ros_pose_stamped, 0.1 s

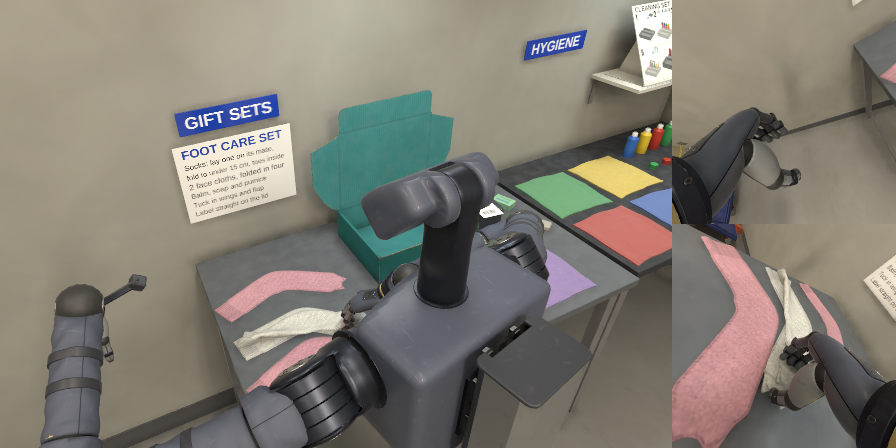R 407 -143 816, 4 3 -100, 77 64 5, 47, tips 15 17 125, 21 80 126, 4 79 126, -13 79 122, -28 80 109. L 529 438 1069, 0 0 -100, -99 -11 0, 60, tips 15 -10 124, 21 -84 126, 4 -85 125, -13 -85 122, -28 -87 109. Base. Camera -282 430 1809, 66 -48 -58, -61 -79 -3
right_pose: {position: {x: 0.4071, y: -0.1434, z: 0.8162}, orientation: {x: 0.425, y: 0.905, z: 0.022, w: 0.010}}
right_gripper: {position: 0.0473}
right_thumb: {thumb_x: 0.0150, thumb_y: 0.0170, thumb_z: 0.1245}
right_index: {index_x: 0.0213, index_y: 0.0799, index_z: 0.1256}
right_middle: {middle_x: 0.0041, middle_y: 0.0786, middle_z: 0.1256}
right_ring: {ring_x: -0.0125, ring_y: 0.0787, ring_z: 0.1219}
right_little: {little_x: -0.0279, little_y: 0.0800, little_z: 0.1092}
left_pose: {position: {x: 0.5289, y: 0.4377, z: 1.0691}, orientation: {x: -0.747, y: 0.665, z: -0.001, w: 0.002}}
left_gripper: {position: 0.0598}
left_thumb: {thumb_x: 0.0146, thumb_y: -0.0097, thumb_z: 0.1243}
left_index: {index_x: 0.0208, index_y: -0.0843, index_z: 0.1255}
left_middle: {middle_x: 0.0035, middle_y: -0.0846, middle_z: 0.1254}
left_ring: {ring_x: -0.0127, ring_y: -0.0848, ring_z: 0.1216}
left_little: {little_x: -0.0277, little_y: -0.0872, little_z: 0.1095}
base: {forward: 0.0000, left: 0.0000, turn_left: 0.000}

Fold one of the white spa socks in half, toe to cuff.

right_pose: {position: {x: 0.4062, y: -0.1450, z: 0.8116}, orientation: {x: 0.426, y: 0.905, z: 0.020, w: 0.008}}
right_gripper: {position: 0.0438}
right_thumb: {thumb_x: 0.0150, thumb_y: 0.0190, thumb_z: 0.1245}
right_index: {index_x: 0.0213, index_y: 0.0789, index_z: 0.1256}
right_middle: {middle_x: 0.0041, middle_y: 0.0776, middle_z: 0.1256}
right_ring: {ring_x: -0.0125, ring_y: 0.0737, ring_z: 0.1220}
right_little: {little_x: -0.0279, little_y: 0.0760, little_z: 0.1092}
left_pose: {position: {x: 0.5294, y: 0.4372, z: 1.0692}, orientation: {x: -0.747, y: 0.665, z: 0.000, w: 0.002}}
left_gripper: {position: 0.0601}
left_thumb: {thumb_x: 0.0147, thumb_y: -0.0094, thumb_z: 0.1242}
left_index: {index_x: 0.0207, index_y: -0.0845, index_z: 0.1255}
left_middle: {middle_x: 0.0036, middle_y: -0.0848, middle_z: 0.1254}
left_ring: {ring_x: -0.0126, ring_y: -0.0850, ring_z: 0.1216}
left_little: {little_x: -0.0276, little_y: -0.0872, little_z: 0.1095}
